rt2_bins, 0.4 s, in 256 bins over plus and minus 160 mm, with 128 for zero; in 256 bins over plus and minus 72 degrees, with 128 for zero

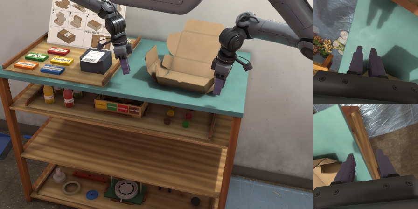R 220 -177 124, 0 10 -99, -100 -1 0, 48. L 254 247 86, 0 -22 -97, 93 35 -8, 17. Base. Camera -1023 -435 860, 77 32 -55, 40 -92 2

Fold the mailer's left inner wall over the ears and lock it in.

0 200 160 153 132 129 128 1 199 128 129 111 148 172 111 128 128 128
